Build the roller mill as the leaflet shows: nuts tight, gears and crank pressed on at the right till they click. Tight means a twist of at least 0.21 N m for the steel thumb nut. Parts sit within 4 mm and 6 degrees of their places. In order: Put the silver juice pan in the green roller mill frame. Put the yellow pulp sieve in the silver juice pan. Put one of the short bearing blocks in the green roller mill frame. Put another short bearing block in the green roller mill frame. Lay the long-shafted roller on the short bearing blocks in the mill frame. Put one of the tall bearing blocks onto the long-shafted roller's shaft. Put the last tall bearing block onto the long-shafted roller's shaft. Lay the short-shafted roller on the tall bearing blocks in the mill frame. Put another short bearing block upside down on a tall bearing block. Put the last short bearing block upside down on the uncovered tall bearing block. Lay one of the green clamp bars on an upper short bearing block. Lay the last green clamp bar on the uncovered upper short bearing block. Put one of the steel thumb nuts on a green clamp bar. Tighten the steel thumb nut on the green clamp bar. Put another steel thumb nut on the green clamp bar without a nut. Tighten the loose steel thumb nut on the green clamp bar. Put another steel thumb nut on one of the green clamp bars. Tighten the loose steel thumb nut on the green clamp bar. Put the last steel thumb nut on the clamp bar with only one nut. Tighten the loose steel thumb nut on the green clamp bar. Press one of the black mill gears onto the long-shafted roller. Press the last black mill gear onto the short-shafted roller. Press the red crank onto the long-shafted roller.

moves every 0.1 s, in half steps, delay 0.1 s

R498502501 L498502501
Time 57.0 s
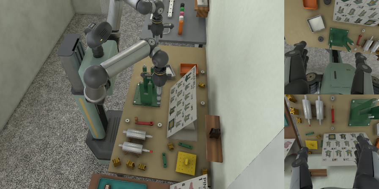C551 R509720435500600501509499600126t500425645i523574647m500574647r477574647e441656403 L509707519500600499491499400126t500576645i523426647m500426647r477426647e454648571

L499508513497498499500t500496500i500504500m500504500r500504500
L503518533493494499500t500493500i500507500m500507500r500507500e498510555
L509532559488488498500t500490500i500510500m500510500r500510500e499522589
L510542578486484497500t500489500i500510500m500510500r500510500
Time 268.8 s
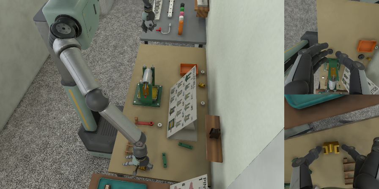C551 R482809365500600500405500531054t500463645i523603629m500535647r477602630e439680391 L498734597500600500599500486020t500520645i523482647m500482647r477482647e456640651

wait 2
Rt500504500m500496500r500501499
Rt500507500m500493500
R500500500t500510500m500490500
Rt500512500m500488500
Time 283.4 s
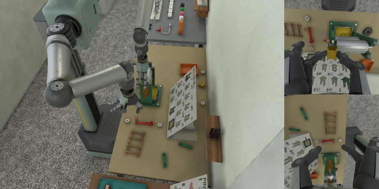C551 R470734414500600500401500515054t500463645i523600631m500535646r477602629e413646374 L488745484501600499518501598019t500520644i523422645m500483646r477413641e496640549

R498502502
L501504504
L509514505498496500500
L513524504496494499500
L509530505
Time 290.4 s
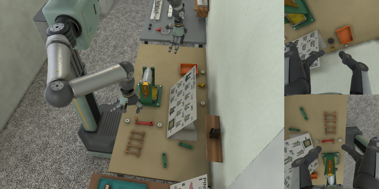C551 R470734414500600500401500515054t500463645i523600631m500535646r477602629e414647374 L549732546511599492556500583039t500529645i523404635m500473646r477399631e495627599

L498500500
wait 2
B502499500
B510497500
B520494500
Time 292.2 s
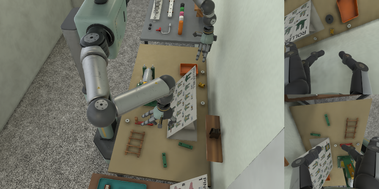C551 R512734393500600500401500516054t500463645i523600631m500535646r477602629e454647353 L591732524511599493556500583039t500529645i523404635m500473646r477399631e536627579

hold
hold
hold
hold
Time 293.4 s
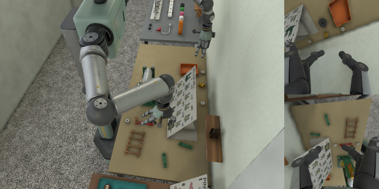C551 R511734394500600500401500516054t500463645i523600631m500535646r477602629e454647353 L592741540511599492556500583039t500529645i523404635m500473646r477399631e534635588

L498614498500502498500
L495614483e512580476
L493610469
L490606459
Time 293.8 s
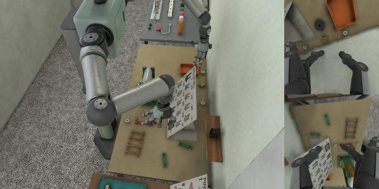C551 R511734393500600500401500516054t500463645i523600631m500535646r477602629e454647353 L592765537511599492557500582039t500529645i523404635m500473646r477399631e537651583

L489598453
R498502500 L491590453
L494576458
L493564467
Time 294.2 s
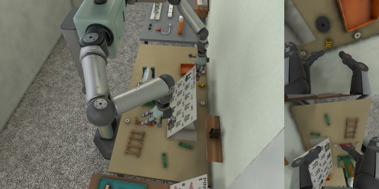C551 R511734393500600500401500516054t500463645i523600631m500535646r477602629e454647353 L590785528511599493557500582039t500529645i523404635m500473646r477399631e538666570

L497550478498502498500
L500542484
L501536492
L499530496
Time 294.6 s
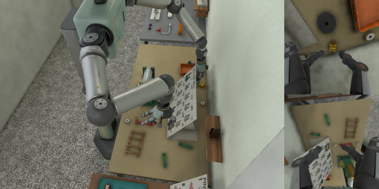C551 R511734393500600500401500516054t500463645i523600631m500535646r477602629e454647353 L590795524511599492558500582039t500529645i523404635m500473646r477399631e537674564

L500522498
L500518498
L502516500
L500514500
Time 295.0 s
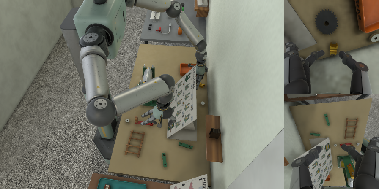C551 R511734393500600500401500516054t500463645i523600631m500535646r477602629e454647353 L590799523511599492558500582039t500529645i523404635m500473646r477399631e536677560

L498510502
hold
hold
hold
L500500500
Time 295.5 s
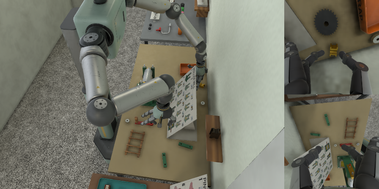C551 R511734393500600500401500516054t500463645i523600631m500535646r477602629e454647353 L590800523511599492558500582039t500529645i523404635m500473646r477399631e536678560

hold
hold
hold
L501512504500498500500
L503522508
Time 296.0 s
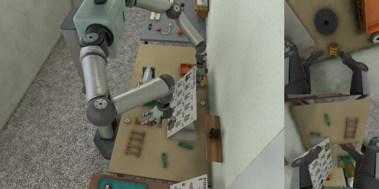C551 R511734393500600500401500516054t500463645i523600631m500535646r477602629e454647353 L591800523511599492557500582039t500529645i523404635m500473646r477399631e535679559

L503528506
L504528501
L504526499
L502524498
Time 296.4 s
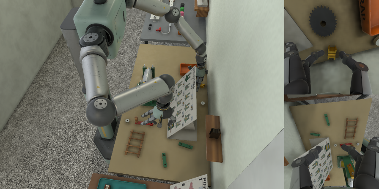C551 R511734393500600500401500516054t500463645i523600631m500535646r477602629e454647353 L592806524511599492557501582039t500529645i523404635m500473646r477399631e533685554

L500516500
hold
hold
hold
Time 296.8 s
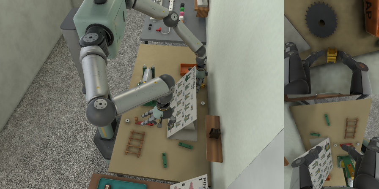C551 R511734393500600500401500516054t500463645i523600631m500535646r477602629e454647353 L592809524511599492557500582039t500529645i523404635m500473646r477399631e532687551

Lt500496499i500493494m500503500r500498498
Lt500492499m500506500
Lt500489500m500510500
Lt500499500i500497497m500502500r500498498
Lt500494498i500500499m500510497r500500499
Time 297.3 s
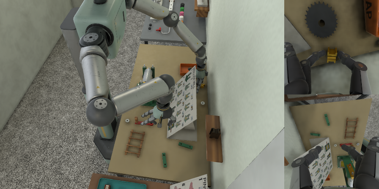C551 R511734393500600500401500516054t500463645i523600631m500535646r477602629e454647353 L592809524511599492557500582025t500522645i523399631m500480646r477400631e532687552

Lt500489496i500503503m500517493r500502502
Lt500482493i500505504m500525489r500505504
Lt500483494i500506504m500523491r500506504
Li500506505m500522491r500506504
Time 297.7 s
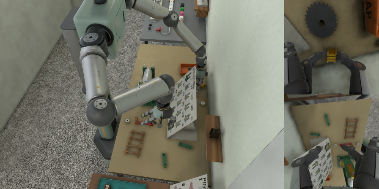C551 R511734393500600500401500516054t500463645i523600631m500535646r477602629e454647353 L592809524511599492557500582020t500520644i523404635m500483645r477404635e532687552

Li500507504r500507504
Li500507504m500523490r500507504
Li500507504r500507504
Li500507504r500507504
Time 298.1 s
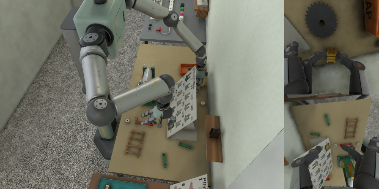C551 R511734393500600500401500516054t500463645i523600631m500535646r477602629e454647353 L592809524511599492557500582019t500519644i523413640m500483645r477413640e532687552

L496488503i500507504r500507504
L493464505r500507503
L491438520
L486420539502498502500
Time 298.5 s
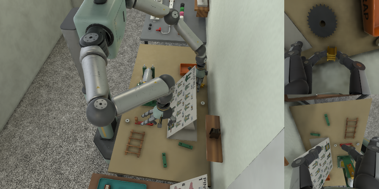C551 R511734393500600500401500516054t500463645i523600631m500535646r477602629e454647353 L591804524511599492557500582019t500519644i523420644m500482645r477421644e535680560

L483412559503498504500
L481414574501500504500e506420590
L481414584503500506500
L481418586503500506500
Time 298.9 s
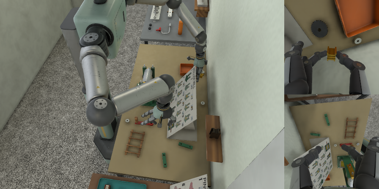C551 R511734393500600500401500516054t500463645i523600631m500535646r477602629e454646353 L588785538510599494556500583019t500519644i523420645m500482645r477423645e536663580

L479418584503500506500
L475418585
L465420578503500504500
L453422576503500506500
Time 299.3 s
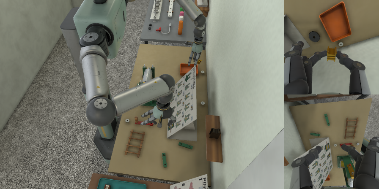C551 R511734393500600500401500516054t500463645i523600631m500535646r477602629e454647353 L583766556507600495556500583019t500519644i523420645m500483645r477423645e530649599

L439424566503500506500
L426428556503500506500e444454571
L414434546503500506500
L406442535e433486567
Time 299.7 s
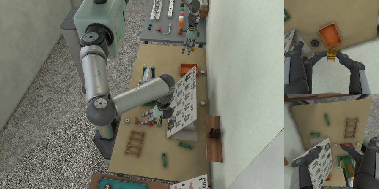C551 R511734393500600500401500516054t500463645i523600631m500535646r477602629e454647353 L569750569504600497557500582019t500519644i523420645m500483645r477423645e517640615

L409452524503500504500e436500558
L418462519503500506500
L433470512
L449476508
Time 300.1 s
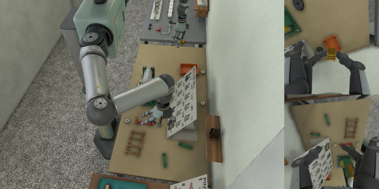C551 R511734394500600500401500516054t500463645i523600631m500535646r477602629e454647353 L551740574502600499557500582019t500519644i523420645m500482645r477423645e504640626

L458482506
L466486505501498504500
L473488506
L478490503502500502500e492490503
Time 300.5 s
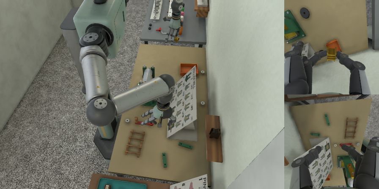C551 R511734394500600500401500516054t500463645i523600631m500535646r477602629e454647353 L543736576501600499556500583019t500519644i523420645m500482645r477423645e499640630

L480494503e494488503
L482494503
L486496502
hold
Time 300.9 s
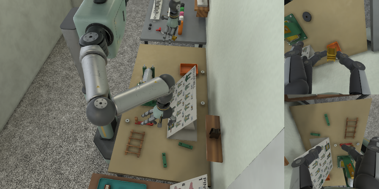C551 R511734393500600500401500516054t500463645i523600631m500535646r477602629e455646354 L539734576500600500556500583019t500519644i523420645m500482645r477423645e498639631

hold
hold
B497502500
B488508500
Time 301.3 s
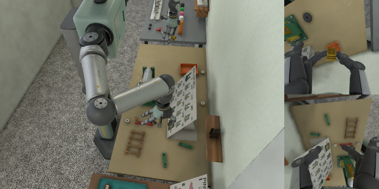C551 R511734393500600500401500516054t500463645i523600631m500535646r477602629e454646354 L539734576500600500556500583019t500519644i523420645m500482645r477423645e497639631

B477517500
B466525500
B458532500
B453535500
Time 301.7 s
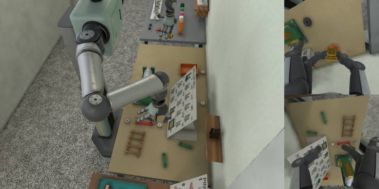C551 R502735403500600500401500516054t500463645i523600631m500535646r477602629e442646366 L529734586500600501556500583019t500519644i523420645m500482645r477423645e485639643

B455534500
B459530500
B466525499
B475518500
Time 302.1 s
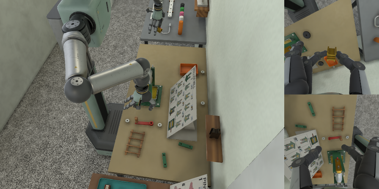C551 R484734421500600500401500516054t500463645i523600631m500535646r477602629e426646382 L512734604500600500556500583019t500519644i523420645m500482645r477423645e470639659

B487510500
hold
hold
hold
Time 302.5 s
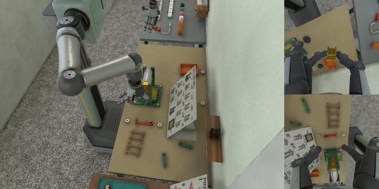C551 R480734425500600500401500516054t500463645i523600631m500535646r477602629e423646385 L507734608500600500556500583019t500519644i523420645m500482645r477423645e467639662

hold
hold
hold
hold
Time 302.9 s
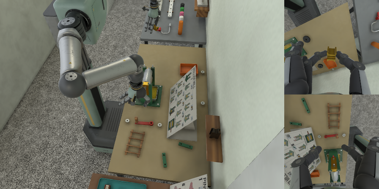C551 R480734425500600500401500516054t500463645i523600631m500535646r477602629e423646385 L508734608500600500556500583019t500519644i523420645m500482645r477423645e467639662

hold
R495500523516524500500t500502500i500503498m500498500 L492500477486518502500
R492498550532548499500t500505500m500495500 L483500454470538505500
R490498568543562501500 L472502436456552503500
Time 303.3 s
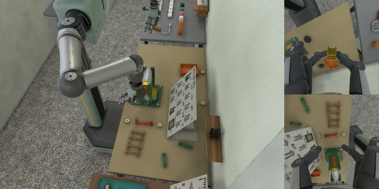C551 R480734428501600508404498528053t500464645i523601631m500534646r477602629e420647384 L507734604499600493564506577019t500519644i523420645m500482645r477423645e465640663

R490500576550570508500t500505500m500495500 L470504422445560498500
R492500580553574516500t500500501m500499500 L473504415438564493500
R494500580554570522500t500505500i500499501m500492499r500498501 L475504415437562487500
R492500580557566528500t500501500i500501500m500499500r500500499 L473506415436558480500
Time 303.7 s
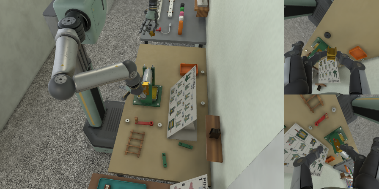C551 R479733446506591541431474567045t500468645i523602629m500530646r477602629e411649383 L501734586489590457590527534019t500519644i523420645m500483645r477423645e459645666

R490502580558564534500t500504499i500500501m500496499r500501500 L471506415433554474500
R490502580559560539500t500501500i500500499m500502501 L468506414430550468500
R490502580560556545500i500499500 L470506414429544462500
R492504582561550551500i500501499 L470508414429540458500
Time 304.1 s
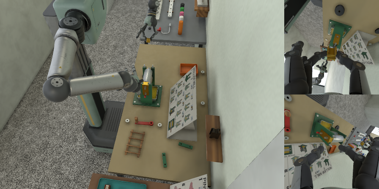C551 R477733464510569572478431569039t500470645i523602630m500527646r477603629e407652383 L495735566481563425598511484019t500519644i523420645m500483645r477423645e461650665

R492504582561542553500i500501500 L470508414429532456500
R492504582561536557500e535530505 L470510414428524452500
R493504584562532561500 L468510414428518450500
R494504582560524562500 L470508422434512454500
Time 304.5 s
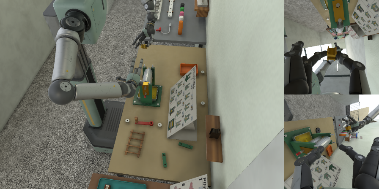C551 R477732482513536592529410531040t500470645i523603629m500528647r477602629e415659384 L490736547476525406588465468019t500519644i523420645m500482645r477423645e472663657

R492506576556516558500 L475506429441504461500
R494504566546510550500 L479504441453500469500
R496504555534506537500 L480502450466498477500e518556459
R499502545519504521500 L484500462482498487500
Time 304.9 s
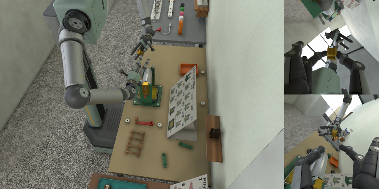C551 R476733497514506599565425495040t500470645i523603629m500528647r477602629e423673389 L485736532475495403572433485019t500519644i523420645m500482645r477423645e478678647

R502502536509502507500 L489500469
R502502526 L492500477
R501502518500500500500 L493500483
R498500516 L494500485
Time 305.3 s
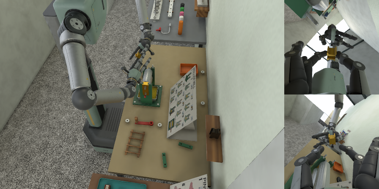C551 R477733504515500599570429489040t500470645i523603629m500528647r477602629e426677391 L483736526475491404570429489019t500519644i523420645m500482645r477423645e480681643

R498500516 L494498487
R500502510 L495498491
hold
L498502500
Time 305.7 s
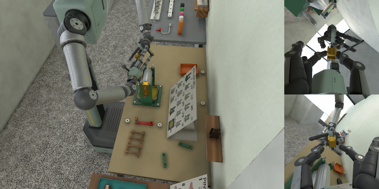C551 R477733507515500599570429489040t500470645i523603629m500528647r477602629e427678392 L483736524475491404570429489019t500519644i523420645m500482645r477423645e480681643

hold
hold
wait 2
R502498510502496500500
R505494521504494499500e524504508
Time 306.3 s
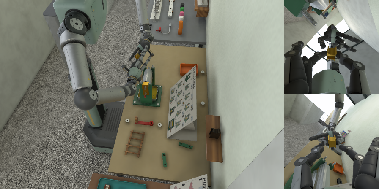C551 R477733507515500599570429490040t500470645i523603629m500528647r477602629e428678392 L483736524475491404570429489019t500519644i523420645m500482645r477423645e480681643

R504496528
R502500526 L498500500498500500500
R500502526 L498500500
R499500522
